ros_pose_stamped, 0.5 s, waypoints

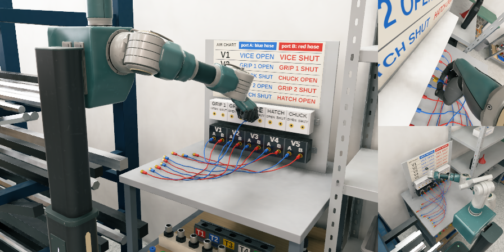R 683 -165 189, 23 13 -96, 0 -99 -13, 1, tips 19 34 106, 19 56 108, 7 45 63, -10 43 56, -22 42 51. Base. Camera -649 -842 562, 78 57 -26, 59 -80 0
pose: {position: {x: 0.6827, y: -0.1654, z: 0.1889}, orientation: {x: -0.991, y: 0.009, z: -0.115, w: 0.066}}
gripper: {position: 0.0007}
thumb: {thumb_x: 0.0186, thumb_y: 0.0345, thumb_z: 0.1064}
index: {index_x: 0.0185, index_y: 0.0558, index_z: 0.1083}
middle: {middle_x: 0.0067, middle_y: 0.0446, middle_z: 0.0627}
ring: {ring_x: -0.0101, ring_y: 0.0430, ring_z: 0.0558}
little: {little_x: -0.0219, little_y: 0.0418, little_z: 0.0511}
base: {forward: 0.0000, left: 0.0000, turn_left: 0.000}

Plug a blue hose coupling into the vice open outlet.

pose: {position: {x: 0.6922, y: -0.1645, z: 0.1888}, orientation: {x: -0.991, y: 0.009, z: -0.116, w: 0.066}}
gripper: {position: 0.0000}
thumb: {thumb_x: 0.0191, thumb_y: 0.0425, thumb_z: 0.1024}
index: {index_x: 0.0205, index_y: 0.0469, index_z: 0.1035}
middle: {middle_x: 0.0067, middle_y: 0.0444, middle_z: 0.0624}
ring: {ring_x: -0.0102, ring_y: 0.0433, ring_z: 0.0556}
little: {little_x: -0.0214, little_y: 0.0413, little_z: 0.0518}
base: {forward: -0.0001, left: -0.0001, turn_left: 0.000}
